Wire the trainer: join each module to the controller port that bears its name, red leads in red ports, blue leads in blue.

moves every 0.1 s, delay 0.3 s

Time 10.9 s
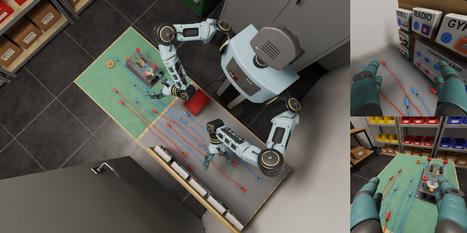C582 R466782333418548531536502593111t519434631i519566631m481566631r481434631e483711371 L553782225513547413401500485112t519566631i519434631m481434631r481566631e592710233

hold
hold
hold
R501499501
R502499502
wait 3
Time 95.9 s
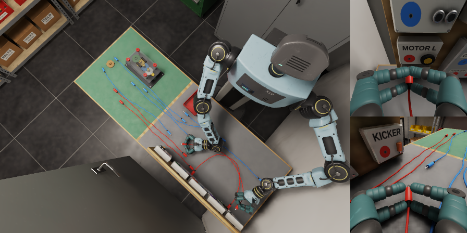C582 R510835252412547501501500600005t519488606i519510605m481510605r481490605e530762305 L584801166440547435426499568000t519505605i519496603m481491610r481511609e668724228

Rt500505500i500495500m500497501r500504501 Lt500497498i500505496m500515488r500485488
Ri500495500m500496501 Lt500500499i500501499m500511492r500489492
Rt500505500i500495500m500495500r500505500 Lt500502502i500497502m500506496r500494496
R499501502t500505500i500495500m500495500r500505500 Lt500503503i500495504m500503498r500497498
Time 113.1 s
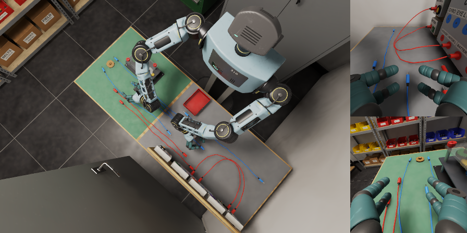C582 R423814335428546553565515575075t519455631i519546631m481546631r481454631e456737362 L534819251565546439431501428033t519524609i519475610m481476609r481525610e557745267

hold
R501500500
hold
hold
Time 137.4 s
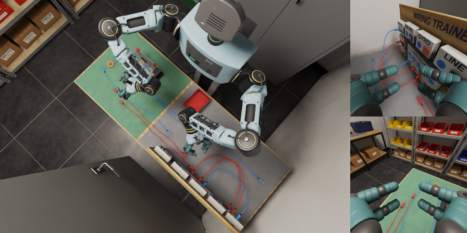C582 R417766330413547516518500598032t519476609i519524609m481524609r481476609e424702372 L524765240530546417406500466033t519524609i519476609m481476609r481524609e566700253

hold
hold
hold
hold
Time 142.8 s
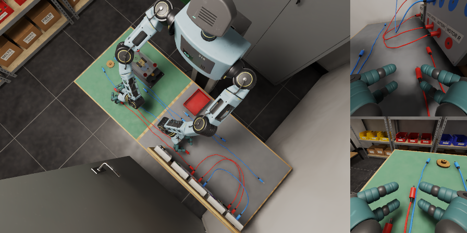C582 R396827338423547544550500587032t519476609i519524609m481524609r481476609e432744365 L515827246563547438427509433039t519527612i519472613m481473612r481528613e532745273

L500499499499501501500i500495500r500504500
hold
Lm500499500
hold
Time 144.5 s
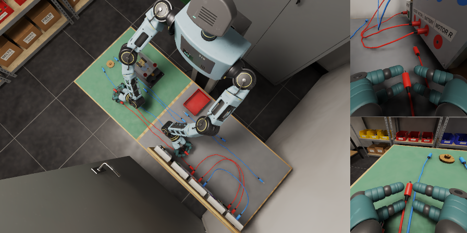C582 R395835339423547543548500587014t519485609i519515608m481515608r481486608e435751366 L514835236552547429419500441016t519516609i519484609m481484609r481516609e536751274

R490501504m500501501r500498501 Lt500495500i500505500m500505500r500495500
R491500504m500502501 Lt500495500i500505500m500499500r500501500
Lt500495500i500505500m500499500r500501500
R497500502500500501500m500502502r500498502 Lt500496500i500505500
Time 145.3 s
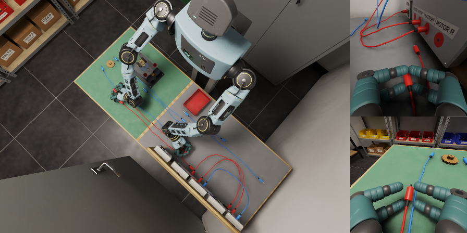C582 R392835340423547543548500588016t519484609i519516609m481516608r481484608e435751367 L514835236552547429419500441000t519506610i519493610m481487609r481513609e537752274

Rt500505500i500495500m500499500r500501500 Lt500489491i500516485m500519484r500481484
Rt500505500i500495500m500501500r500499500 Lt500484483i500522473m500525472r500475472
R500501501t500505500i500495500 Lt500486484i500521474
Rt500505500i500495500 Lt500489488i500517480m500522477r500478477
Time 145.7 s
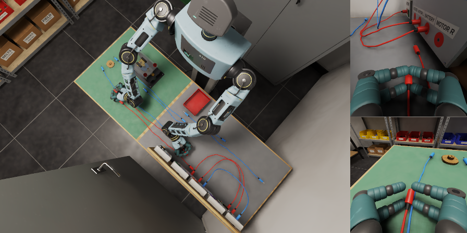C582 R392835340423547543548500588007t519488609i519512609m481514609r481486609e435751367 L514835236552547429419500441000t519506608i519494608m481489609r481510609e537753274

Rt500505500i500495500 Lt500492492i500514485m500520482r500480482
Rt500505500i500495500 Lt500495495i500510489m500516486r500484486
Rt500505499i500494499 Lt500498498i500505494m500513491r500487491
Rt500503497i500495496m500497499r500503499 Lt500501500i500501498m500508495r500492495
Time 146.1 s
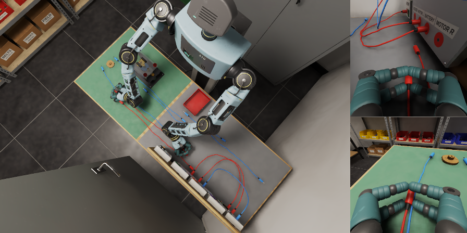C582 R392835340423547543548500587000t519494610i519507610m481514609r481486609e435751367 L514835236552547429419500441000t519504606i519495607m481490609r481510609e537752274

Rt500509491i500485487m500487492r500513492 Lt500504501i500496501m500503498r500497498
R501500501t500515483i500477474m500479481r500521481 L501499500t500504501i500496501
R501495501t500517481i500475470m500477477r500523477 L501495500
R501487501 L501488500t500494495i500509492m500513490r500487490
R501474501t500516484i500476470r500522477 L501475501t500486488i500519481m500522479r500478478
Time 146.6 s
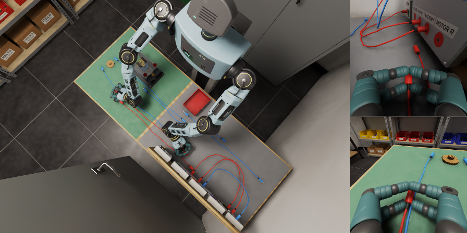C582 R392836340423547543548500588000t519496610i519506611m481511607r481489607e435751367 L514835236552547429419500441000t519508607i519493607m481490609r481510609e537752274

R503462501500499500500m500479477r500522476 L502462502500501500500t500484484i500521475m500525470r500475469
R507451500500497500500t500517483i500475469m500478476 L502451503499503500500t500489490i500516484m500523475r500476474
R511444500500495500500i500475468r500523475 L502444505499505500500t500492494i500512489m500521479r500479479
R515441499500494500500t500517482m500478475r500523474e479460511 L502441506499506499500t500495496i500508493m500518484r500482483
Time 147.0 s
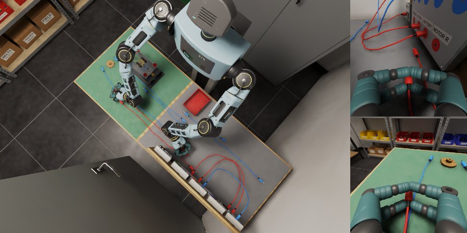C582 R392831340423547542548500588000t519497608i519505610m481510607r481489608e432749368 L514830236552547429419500442000t519505604i519496603m481490609r481510609e538750272

R517440499501494501500i500475467r500523473e483461510 L502440507500507499500t500498498i500504496m500514488r500485488
R518440499501493501500 L502440508500508499500t500501500i500500499m500510492r500489492
R519439499501493501500 L502440508500508500500t500504502i500496502m500506496r500494496
R519439499501493500500 L502439508499508500500t500505503i500493504m500503498r500497498e516462488
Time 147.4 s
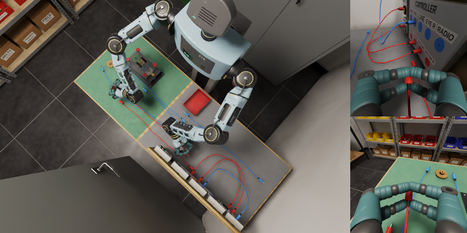C582 R396812340420548537543501591000t519497608i519505610m481510607r481489608e423736373 L514812238547547425415500447000t519506604i519496603m481490609r481510609e544738263

R519440499501493500500 L502439508499508499500e514461491
R518440499501493501500 L502440508499508499500t500494496i500507495m500513490r500487490e513461493
R518440499500493501500e497465508 L502440508500508499500t500486488i500519482m500521479r500478478e513458497
R518441499500493501500e500459505 L502442508500508499500t500483484i500522474m500525470r500475469e511455500
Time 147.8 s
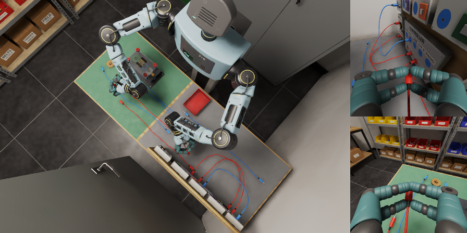C582 R402792339417547530534500594000t519497608i519505610m481510607r481489608e419724378 L514792240539548421410499456003t519510607i519491606m481490609r481511609e550725257

R518445499500493501500e504457502 L502445508499508499500t500489490i500516483m500524472r500475472e511456502
R514455499501495501500e505463501 L501456506499506499500t500492493i500512489m500522477r500478477e508465503
R511468500501497500500e505473500 L501468505t500495495i500509492m500519481r500480481e506476503
R506482500 L501482503500502500500t500498498i500505496m500516486r500484486
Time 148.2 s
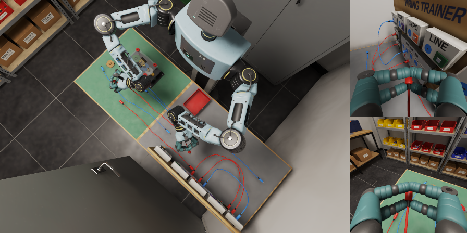C582 R408772338415547522525501597000t519497608i519505610m481510607r481489608e417711382 L514772243531547417406500465000t519505604i519496602m481490609r481510609e555711255

Lt500501500i500501499m500512491r500487490
Lt500503502i500496502m500508495r500492494
Lt500505504i500492505m500503498r500497498
Lt500505503
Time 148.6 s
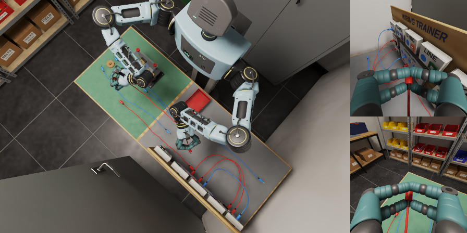C582 R411761338414547519521500598000t519497608i519505610m481510607r481489608e418701382 L514761244527547416405500470000t519506604i519496603m481490609r481510609e558701256

Lt500495497i500506496m500513490r500487490
Lt500486487i500518481m500522478r500478478
Lt500483484i500522474m500525470r500475470
Lt500489490i500516483m500525471
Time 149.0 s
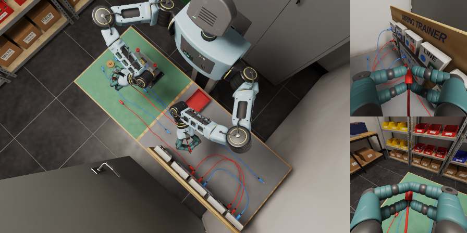C582 R411761337414547519522500598000t519497608i519505610m481510607r481489608e419701382 L514761244526547416405500470006t519511607i519489607m481490609r481510609e559701256

Lt500492492i500512488m500523475r500477475
Lt500495495i500509492m500520480r500480480
Lt500498497i500505495m500517485r500483485
Lt500501500i500501499m500513490r500487490
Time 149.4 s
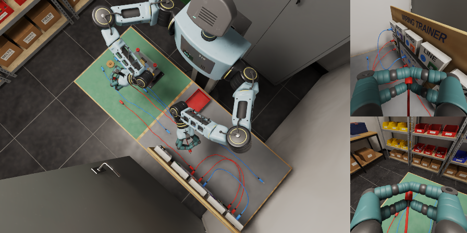C582 R411761337414547519522500598000t519497608i519505610m481510607r481489608e419701382 L514761244527547416405500470000t519505604i519496602m481490609r481510609e559701256

Lt500503502i500497502m500509494r500491494
Lt500505503i500493504m500504497r500496497
Lt500505504i500492505m500503498r500497498
Lt500497498i500503498m500511492r500489492
Lt500488490i500516486m500520481r500480481
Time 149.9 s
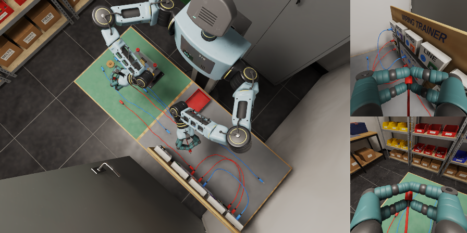C582 R411761337414547519522500598000t519497608i519505610m481510607r481489608e419701382 L514761244527547416405500470000t519508605i519494603m481490609r481510609e559701256

Lt500483482i500522474m500525469r500475469
Lt500488489i500517482m500525470r500475470
Lt500491492i500512488m500523475r500477475
Lt500494495i500509492m500520480r500479480
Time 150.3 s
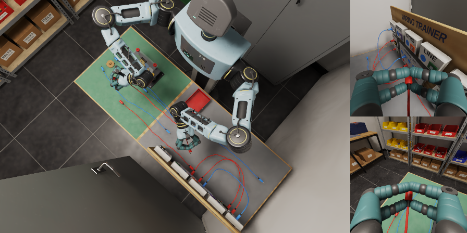C582 R411761337414547519522500598000t519497608i519505610m481510607r481489608e419701382 L514761244527547416405500470000t519506604i519496602m481490609r481510609e559701256

Lt500497497i500505495m500517484r500482484
Lt500500499i500501499m500514489r500486489
Lt500503502i500497502m500509493r500490493
Lt500505504i500493505m500505497r500495497 B500501500
Lt500505504i500492505m500503498r500497498 B499502500
Lt500498499i500502499m500510493r500490493 B498504500
Lt500488490i500515486m500519482r500480481 B497505500
Lt500482482i500523474m500525469r500475469 B497506500
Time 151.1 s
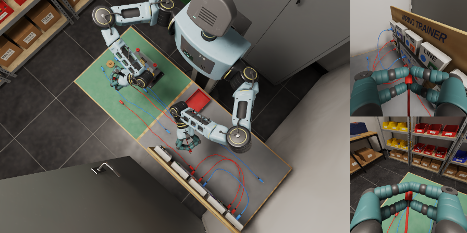C582 R411761337414547519522500598000t519497608i519505610m481510607r481489608e419701382 L514761244527547416405500470002t519510607i519492605m481490609r481510610e559701256

Lt500487488i500517482m500525470 B497507500
Lt500492492i500512488m500523475r500477475 B496508500
Lt500495495i500509492m500520480r500479480 B496509500
Lt500497497i500505495m500517484r500483484 B496509500
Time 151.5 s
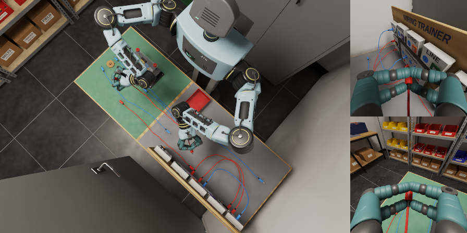C582 R414761337414547519522500598000t519497608i519505610m481510607r481489608e421701382 L517761243527547416405500470000t519505604i519496601m481490609r481510609e561701255

Lt500500499i500501499m500514489r500486489 B496509500
Lt500503502i500497502m500509493r500490493 B495509500
Lt500505504i500493505m500505497r500495497 B495509500
Lt500506504i500492505m500503498r500497498 B496509500
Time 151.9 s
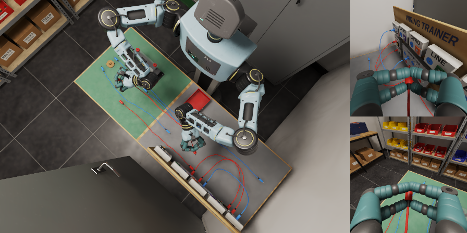C582 R418761335414547519522500598000t519497608i519505610m481510607r481489608e425701380 L521761242527547416405500470000t519506604i519496602m481490609r481510609e565701254

Lt500498499i500502499m500510493r500490492 B496508500
Lt500488490i500515486m500519481r500480481 B497507500
Lt500482482i500523474m500525469r500475469 B497506501
Lt500487488i500517482m500525470 B498506500
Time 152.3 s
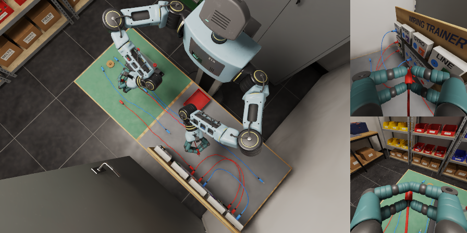C582 R422761334414547519522500598000t519497608i519505610m481510607r481489608e429701379 L525761241527547416405500470006t519511608i519489606m481490609r481510610e569701253

Lt500491493i500513489m500523475r500477475 B498504500
Lt500495495i500509492m500520479r500479479 B498503500
Lt500497497i500505495m500517484r500483484
Lt500500499i500502499m500514489r500486489
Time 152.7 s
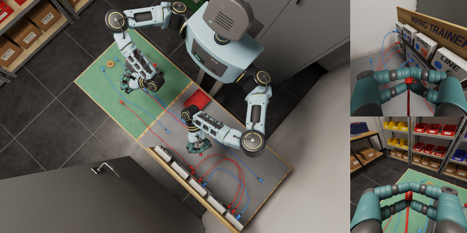C582 R425761333414547519522500598000t519497608i519505610m481510607r481489608e432701378 L528761240527547416405500470000t519505604i519496601m481490609r481510610e572701252

Lt500503502i500497502m500509493r500490493 B500501500
Lt500505504i500493505m500505497r500495497 B499503500
Lt500505504i500492505m500503498r500497498 B498504500
Lt500499500i500501500m500509494r500491494 B497505500
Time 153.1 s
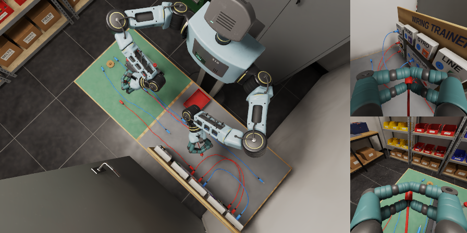C582 R425761333414547519522500598000t519497608i519505610m481510607r481489608e433701378 L529761240527547416405500470000t519507604i519495602m481490609r481510610e573701252

Lt500489491i500514488m500519483r500481483 B497507500
Lt500483482i500522475m500525470r500475470 B497508500
Lt500486486i500518480m500525469r500475469 B496508500
Lt500491492i500513488m500523474r500477474 B495509500
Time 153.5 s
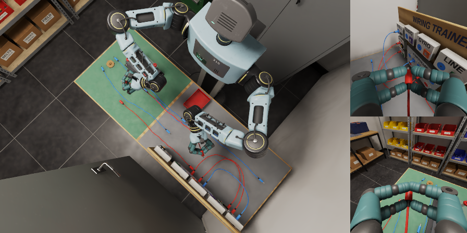C582 R427761333414547519522500598000t519497608i519505610m481510607r481489608e435701377 L531761239527547416405500470002t519509607i519491605m481490609r481510610e575701251

Lt500494495i500510492m500521479r500479479 B495509500
Lt500497497i500506495m500518484r500482483 B496509500
Lt500500499i500502498m500514488r500486488 B496509500
Lt500502501i500498501m500510492r500490492 B496509500
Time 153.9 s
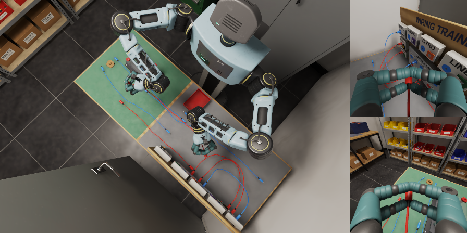C582 R431761331414547519522500598000t519497608i519505610m481510607r481489608e438701376 L535761238527547416405500470000t519505604i519496602m481490609r481510610e578701250

Lt500505503i500493504m500505496r500495496 B496509500
Lt500505504i500492505m500503498r500497498 B496508500
Lt500499500i500500501m500509493r500491493 B497507500
Lt500489492i500514489m500519483r500481483 B497506500
